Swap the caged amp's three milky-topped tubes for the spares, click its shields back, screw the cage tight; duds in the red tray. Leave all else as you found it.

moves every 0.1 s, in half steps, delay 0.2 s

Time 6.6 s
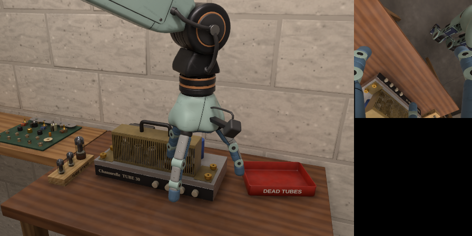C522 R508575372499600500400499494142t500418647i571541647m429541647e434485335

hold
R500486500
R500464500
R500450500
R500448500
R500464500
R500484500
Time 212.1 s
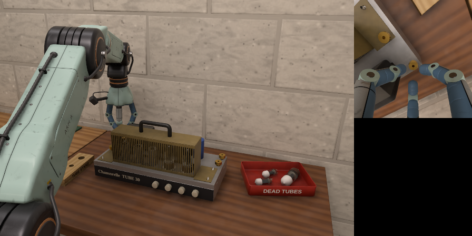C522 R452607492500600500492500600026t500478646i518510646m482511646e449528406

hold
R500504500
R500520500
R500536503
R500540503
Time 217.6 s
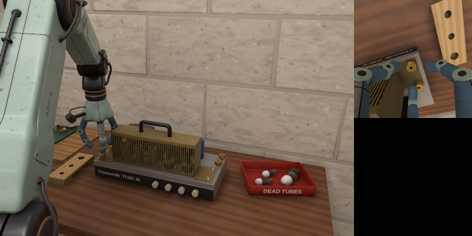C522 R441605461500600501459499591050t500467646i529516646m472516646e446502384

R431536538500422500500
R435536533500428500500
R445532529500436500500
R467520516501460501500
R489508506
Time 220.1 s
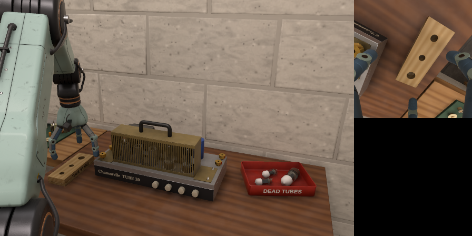C522 R421614465500600501406500535121t500430646i559534646m441534647e437508391

R521502521
R523504528t500489498
R526502528t500486498
R499502528t500483498
R464502522t500484498
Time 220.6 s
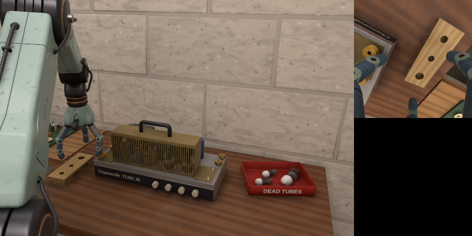C522 R427614469500600500406500535114t500440647i559534646m441534647e440510393

R455500490t500496500
R472500456t500504501
R509498457t500506501
R537500477
R531502504
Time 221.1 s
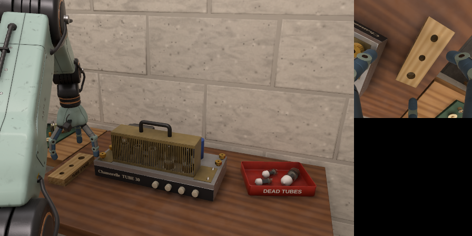C522 R420615466500600500406500535122t500429646i559534646m441534647e437510392

R520502520
R523504528t500489499
R527504530t500486498
R500504527t500483498
R464502522t500484497
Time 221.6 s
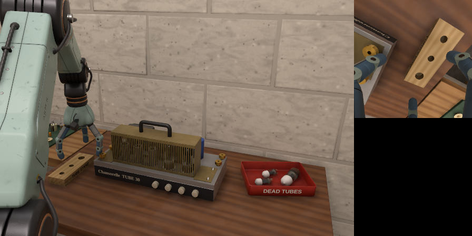C522 R427614470500600500406500535114t500440648i559534646m441534647e440510393

R454500491t500496499
R471500458t500504501
R507498456t500506501
R537498477
R534500504
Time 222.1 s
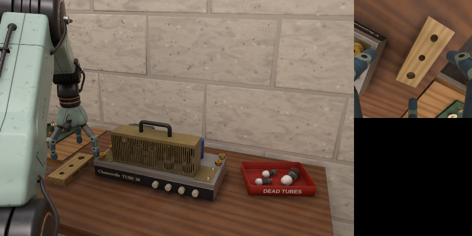C522 R421614465500600501406500535121t500430646i559534646m441534647e437508391

R521502521
R523504528t500489499
R526504528t500486499
R500504527t500483498
R466502520t500484497
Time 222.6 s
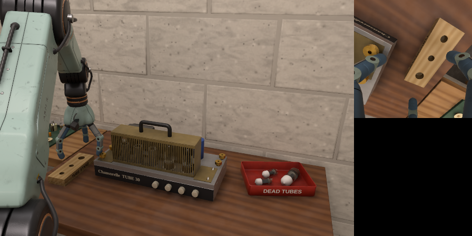C522 R426614469500600500406500535113t500442648i559534646m441534647e439509392

R455500490t500496499
R471500458t500504501
R506498457t500506501
R537500477
R534502504
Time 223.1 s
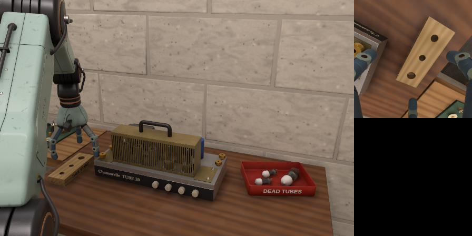C522 R420615466500600500406500535122t500429646i559534646m441534647e437510392

R521502521
R523504528t500489499
R526504528t500486499
R500504527t500483498
R464502522t500484497
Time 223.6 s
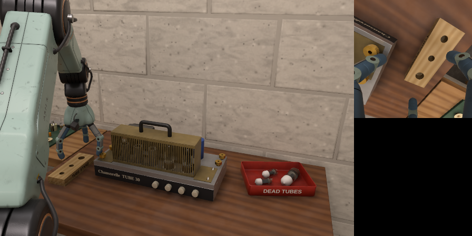C522 R426614469500600500406500535113t500443647i559534646m441534647e439509392

R455500490t500497499
R471500458t500504501
R507498456t500506501
R537498477t500504501
R533500502
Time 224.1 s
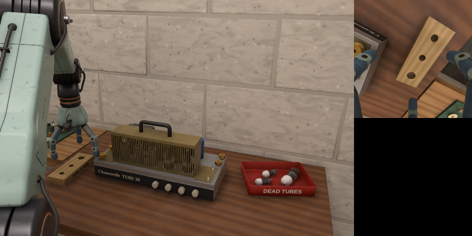C522 R420615466500600500406500535122t500429646i559534646m441534647e437510392

R521504521
R524504530t500489499
R526504528t500486498
R497504527t500483498
R464502522t500484497
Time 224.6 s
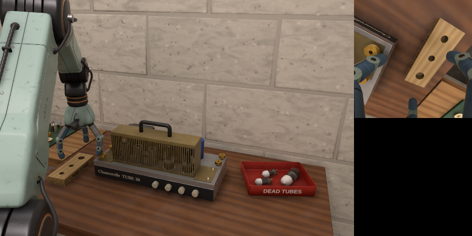C522 R427614470500600500406500535114t500440648i559534646m441534647e440510393

R455500490t500496499
R472500456t500504501
R507498456
R536500478t500504501
R534502504
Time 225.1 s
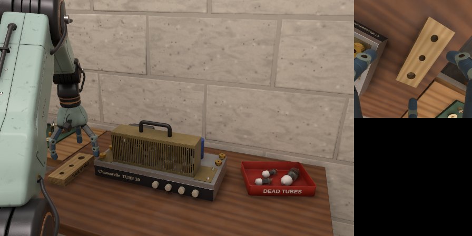C522 R420615466500600500406500535122t500429646i559534646m441534647e437510392

R521502521
R524504530t500489499
R526504528t500486498
R495504520t500483497
R460502515t500484497
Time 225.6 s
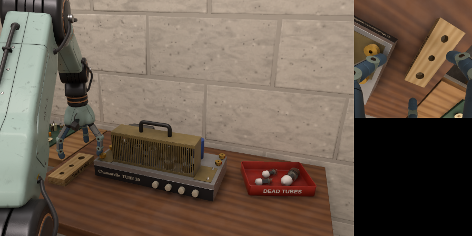C522 R426614469500600500406500535113t500442648i559534646m441534647e439509392

R459500509t500493498
Rt500503501
Rt500506502
Rt500506501
R498500496
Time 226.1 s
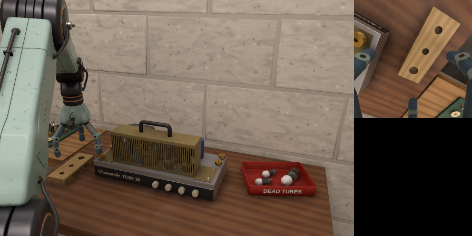C522 R421615472500600500406500535123t500428646i559534646m441534647e437512395

R492500482
R492500466
R515498468
R540500479
R544500502
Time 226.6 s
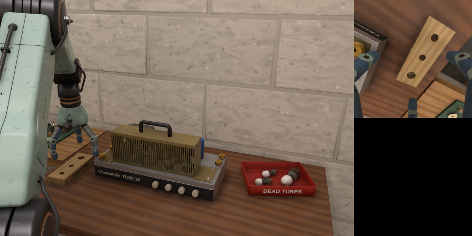C522 R420615467500600500406500535120t500432646i559534646m441534647e437510393

R538502518t500492500
R533504529t500485499
R522506530t500479499
R484504524t500479497
R446500516t500495499
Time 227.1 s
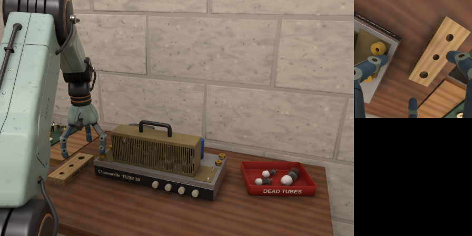C522 R429615470500600500406500535119t500433647i559534646m441534647e440511394

R445500486t500503500
R472500459t500506501
R512498460
R541500478
R544502502
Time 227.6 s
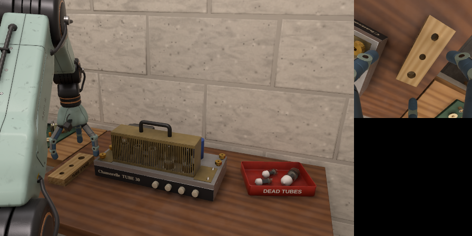C522 R421614466500600501406500535120t500431646i559534646m441534647e437509391

R537502519t500492499
R533504529t500484499
R523506528t500479498
R484504524t500479497
R446498516t500495499
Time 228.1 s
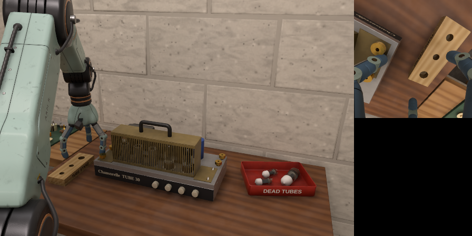C522 R429614470500600500406500535116t500438648i559534646m441534647e440510393

R444500488t500504501
R472500459t500506501
R512500460
R543500476t500502500
R544500502
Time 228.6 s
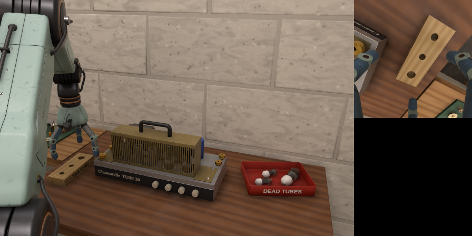C522 R420615467500600500406500535121t500431646i559534646m441534647e437510393

R537502519t500492499
R533504529t500485499
R523504528t500479498
R484504524t500479497
R446500516t500494499
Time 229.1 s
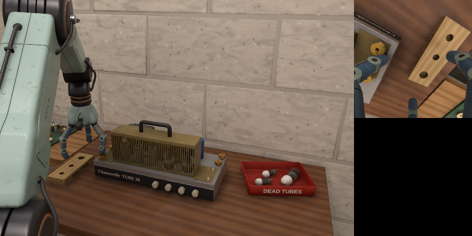C522 R428614470500600500406500535115t500439647i559534646m441534647e440510393

R447500488t500503501
R472500459t500506501
R512498460
R541500478
R544502502
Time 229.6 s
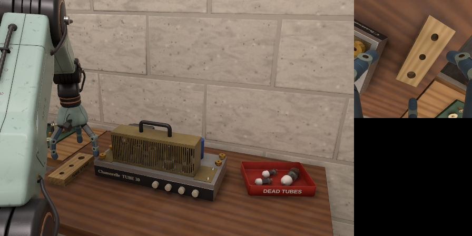C522 R420615467500600500406500535121t500431646i559534646m441534647e437510393

R538504518
R533504529t500485499
R522504530t500479498
R484504524t500478498
R446500516t500495499
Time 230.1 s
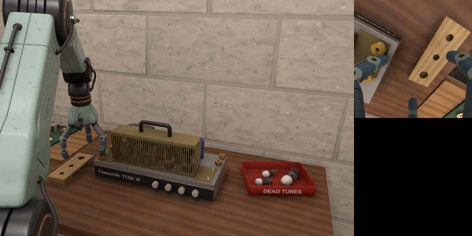C522 R428614470500600500406500535116t500438647i559534646m441534647e440510393

R445500486t500503501
R472500459t500506501
R512498460
R541500478t500502500
R544502502
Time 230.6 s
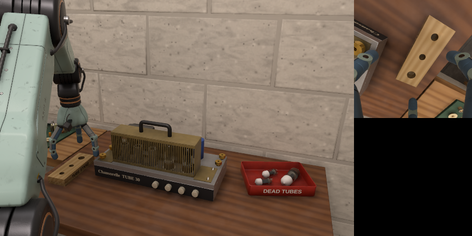C522 R420615467500600500406500535121t500430647i559534646m441534647e437510393

R537504519t500492499
R533504529t500485499
R523504531t500480498
R487504526t500477497
R448500516t500492498
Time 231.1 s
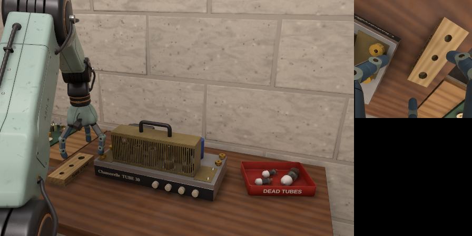C522 R428614470500600500406500535113t500442648i559534646m441534647e440510392

R447500488t500502500
R471500461t500506501
R512498460
R541500475t500502501
R544502502
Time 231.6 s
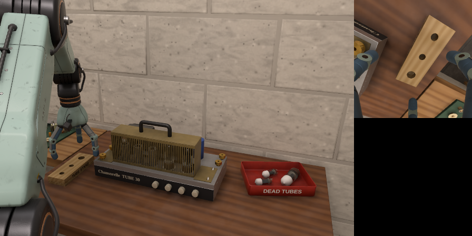C522 R420615467500600500406500535121t500431646i559534646m441534647e437510393

R537504519
R533504532t500485499
R525504535t500479498
R487504526t500476497
R448500516t500492498
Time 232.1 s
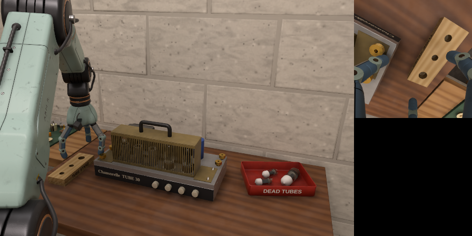C522 R428614470500600500406500535114t500441648i559534646m441534647e440510392

R445500486t500503500
R471500461t500506501
R510498461t500505501
R538500478
R535502499
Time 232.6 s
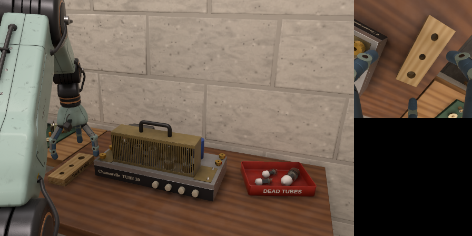C522 R420615467500600500406500535121t500430646i559534646m441534647e437510393

R521504513t500493499
R514504515t500488499
Rt500485498
Rt500483498
Rt500481497
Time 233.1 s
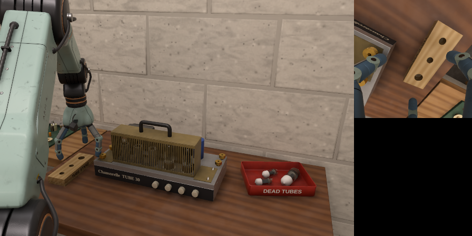C522 R425614467500600500407500536113t500443648i559534646m441534647e439509392

R513502503t500479496
R520502505t500477496
R529502507t500475495
R532502518t500473494
R526504528t500469493
R484504534t500466492
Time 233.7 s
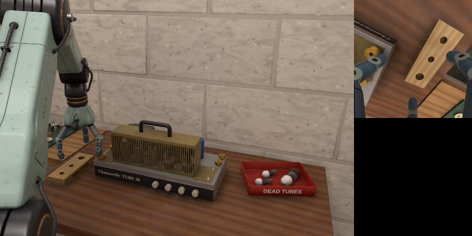C522 R426614468500600500407500536111t500445648i559534646m441534647e439509392

R434500527t500489497
R430500491t500512504
R469502456t500517505
R524498452t500514503
R559498470
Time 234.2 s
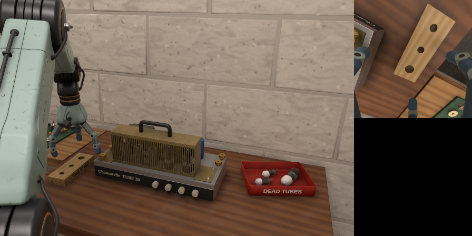C522 R417615471500600500406500535126t500422644i559534646m441534647e436513395

R555500498
R538504518
R527504524t500485499
R517504523t500480499
R494506516t500476498
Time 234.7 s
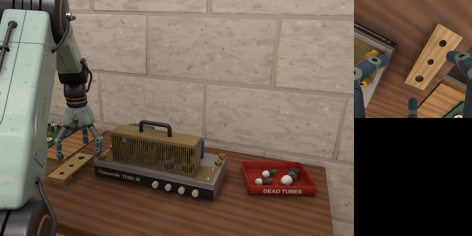C522 R426614467500600500407500536110t500447647i559534646m441534647e439508391

R475504513t500475497
R471500512t500479496
R477498511t500485496
R486500506t500493498
Rt500505501
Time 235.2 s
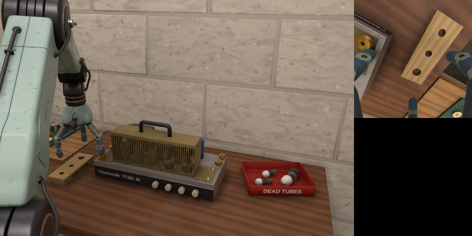C522 R422615471500600500406500535127t500421644i559534646m441534647e437512395

Rt500511503
Rt500512502
R502500504t500507501
R512500529
R524500551
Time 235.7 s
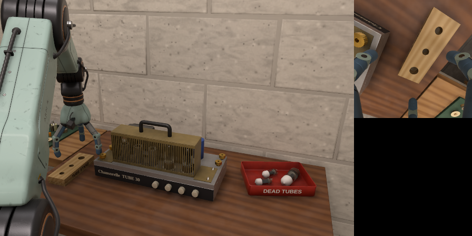C522 R421615472500600500406500535121t500431646i559534646m441534647e437512395

R538502536
R542500508
R531498504
R519500517
R523502526t500490499
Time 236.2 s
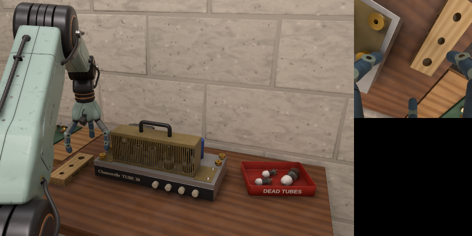C522 R428614478499600500406499535115t500439647i559534646m441534647e439517399

R526502525t500487499
R499502526t500485498
R464500519t500486498
R455500487t500498499
R472502456t500503501
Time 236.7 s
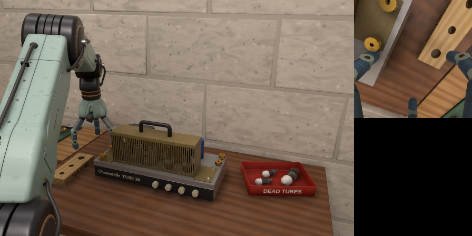C522 R430614485500600500406500535122t500429646i559534646m441534647e440521403

R509500457t500505501
R537498477
R533500502
R521502521
R524504530t500489498
